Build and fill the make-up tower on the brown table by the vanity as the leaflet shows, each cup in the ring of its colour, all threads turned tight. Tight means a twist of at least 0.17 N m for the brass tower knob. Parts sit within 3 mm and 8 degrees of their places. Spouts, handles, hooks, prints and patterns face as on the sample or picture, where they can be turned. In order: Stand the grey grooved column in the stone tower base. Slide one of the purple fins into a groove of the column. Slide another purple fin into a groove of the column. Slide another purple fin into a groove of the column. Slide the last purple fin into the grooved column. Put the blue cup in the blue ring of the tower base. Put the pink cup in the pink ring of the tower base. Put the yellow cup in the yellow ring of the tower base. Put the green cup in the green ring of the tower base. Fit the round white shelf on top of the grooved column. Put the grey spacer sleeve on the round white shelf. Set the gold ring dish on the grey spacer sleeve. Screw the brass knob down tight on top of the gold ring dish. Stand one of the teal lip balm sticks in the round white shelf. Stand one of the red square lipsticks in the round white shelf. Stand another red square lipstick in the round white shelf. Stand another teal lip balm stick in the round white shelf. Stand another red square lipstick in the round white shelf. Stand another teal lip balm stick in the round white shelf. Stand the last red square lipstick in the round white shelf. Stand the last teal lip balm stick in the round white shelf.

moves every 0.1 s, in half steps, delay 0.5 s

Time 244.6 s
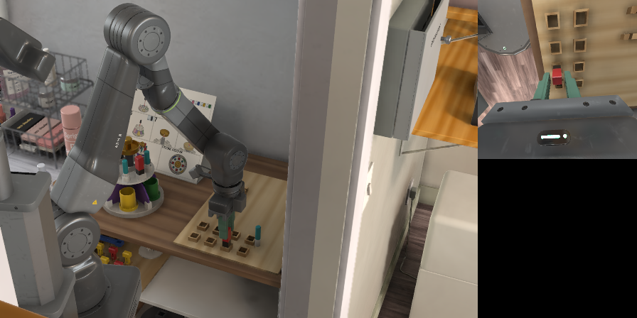C533 R494772574500600500540500592026e450634557

hold
hold
hold
hold
R498486499
R498472499
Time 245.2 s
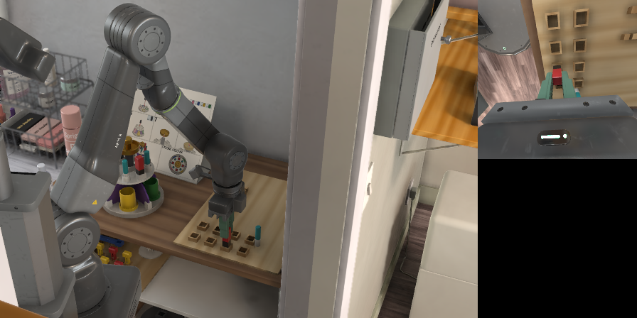C533 R494772574500600500540500592016e450634557

R494456504500498500500
R487444513500494500500
R471434528500484500500
R455432544500476500500
R445436557500470500500
R441442562500466500500
R439450566500466500500
R439454566502464501500
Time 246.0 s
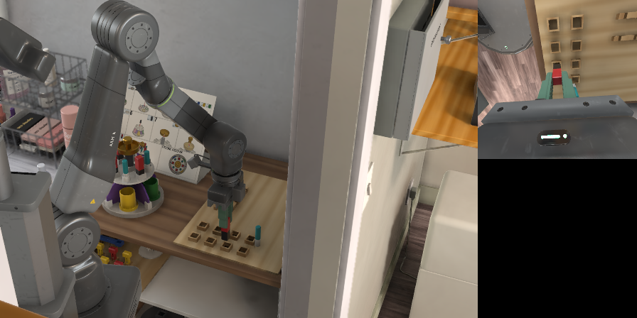C533 R492761576500600500537500593016e440628551

R437458567502464501500
R438460565499464502500
R437462567499464502500
R437464567502464501500
R438466565502466501500
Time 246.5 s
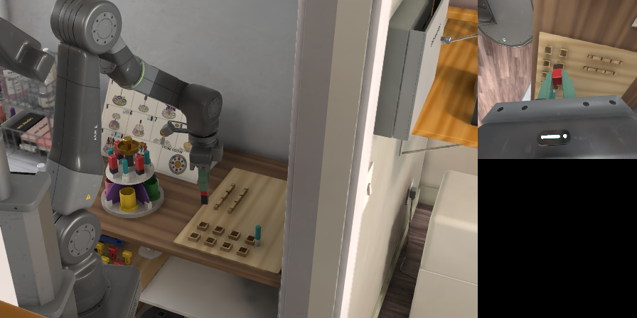C533 R478747590501600499511501599016e427624547

R439466566502466501500
R439472566501464503500
R438480565499464502500
R440496564500466500500
R444514559502468501500
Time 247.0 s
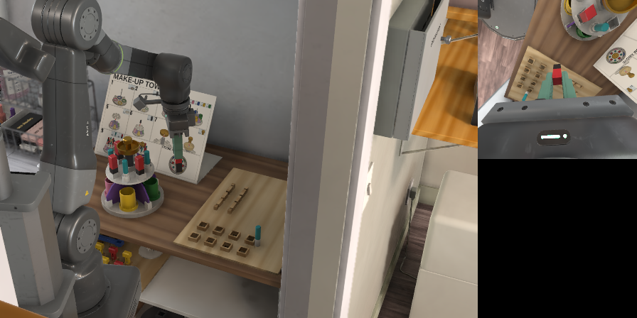C533 R459735611501600500472500596016e418623547

R457536545502476501500
R473554529502484501500
R487550513
R495536502500498500500
R499516497
